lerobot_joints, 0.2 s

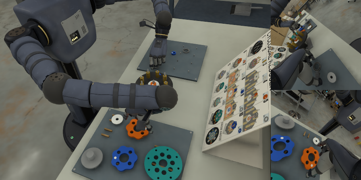R joints 91 24 -98 52 116 -115 -145, 556 -220 47, 0 0 -100, -100 6 0, 68, tips 16 -10 123, 15 104 124, 6 43 74, -10 40 66, -22 39 59. L joints 71 58 -79 116 95 -56 -28, 442 141 11, 0 0 -100, -18 98 0, 28, tips 16 -17 107, 16 -77 108, 6 -44 74, -10 -40 66, -21 -39 60. Torso joints 642. Base. Camera 830 -571 707, -41 55 -73, 85 51 -9
{"right_j1.pos": 90.5, "right_j2.pos": 23.6, "right_j3.pos": -98.3, "right_j4.pos": 52.2, "right_j5.pos": 115.7, "right_j6.pos": -115.3, "right_j7.pos": -144.9, "right_grip.pos": 71, "right_thumb_x.pos": 15.6, "right_thumb_y.pos": -9.8, "right_thumb_z.pos": 123.4, "right_index_x.pos": 14.9, "right_index_y.pos": 103.8, "right_index_z.pos": 124.3, "right_middle_x.pos": 6.4, "right_middle_y.pos": 43.2, "right_middle_z.pos": 73.8, "right_ring_x.pos": -9.9, "right_ring_y.pos": 40.4, "right_ring_z.pos": 66.0, "right_little_x.pos": -21.6, "right_little_y.pos": 38.6, "right_little_z.pos": 59.5, "left_j1.pos": 71.1, "left_j2.pos": 58.2, "left_j3.pos": -79.5, "left_j4.pos": 115.7, "left_j5.pos": 95.2, "left_j6.pos": -55.5, "left_j7.pos": -28.1, "left_grip.pos": 29, "left_thumb_x.pos": 16.1, "left_thumb_y.pos": -17.4, "left_thumb_z.pos": 106.8, "left_index_x.pos": 16.0, "left_index_y.pos": -76.6, "left_index_z.pos": 107.7, "left_middle_x.pos": 6.1, "left_middle_y.pos": -43.8, "left_middle_z.pos": 74.3, "left_ring_x.pos": -9.9, "left_ring_y.pos": -40.4, "left_ring_z.pos": 65.7, "left_little_x.pos": -20.9, "left_little_y.pos": -39.4, "left_little_z.pos": 59.6, "t1.pos": 641.6, "forward.pos": 0.0, "left.pos": 0.0, "turn_left.pos": 0.0}

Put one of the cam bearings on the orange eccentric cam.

{"right_j1.pos": 90.5, "right_j2.pos": 23.7, "right_j3.pos": -98.3, "right_j4.pos": 52.3, "right_j5.pos": 115.7, "right_j6.pos": -115.3, "right_j7.pos": -144.8, "right_grip.pos": 71, "right_thumb_x.pos": 15.6, "right_thumb_y.pos": -9.9, "right_thumb_z.pos": 123.4, "right_index_x.pos": 14.8, "right_index_y.pos": 103.5, "right_index_z.pos": 124.2, "right_middle_x.pos": 6.4, "right_middle_y.pos": 43.9, "right_middle_z.pos": 73.3, "right_ring_x.pos": -10.0, "right_ring_y.pos": 40.4, "right_ring_z.pos": 66.1, "right_little_x.pos": -21.4, "right_little_y.pos": 38.6, "right_little_z.pos": 59.5, "left_j1.pos": 69.6, "left_j2.pos": 57.9, "left_j3.pos": -80.1, "left_j4.pos": 115.2, "left_j5.pos": 93.9, "left_j6.pos": -54.2, "left_j7.pos": -28.6, "left_grip.pos": 29, "left_thumb_x.pos": 15.7, "left_thumb_y.pos": -16.8, "left_thumb_z.pos": 106.7, "left_index_x.pos": 15.8, "left_index_y.pos": -76.6, "left_index_z.pos": 107.6, "left_middle_x.pos": 6.2, "left_middle_y.pos": -43.8, "left_middle_z.pos": 74.4, "left_ring_x.pos": -9.9, "left_ring_y.pos": -40.4, "left_ring_z.pos": 65.2, "left_little_x.pos": -20.6, "left_little_y.pos": -39.5, "left_little_z.pos": 59.8, "t1.pos": 641.7, "forward.pos": 0.1, "left.pos": 0.0, "turn_left.pos": 0.0}
